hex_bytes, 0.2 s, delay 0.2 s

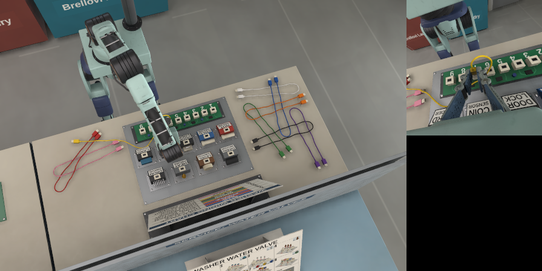R -137 1484 632, -23 70 68, 95 0 33, 15. Base. Camera 1550, 3 93 37, 100 -3 0

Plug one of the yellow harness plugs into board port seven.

7F680B80B800800800FFF800800800
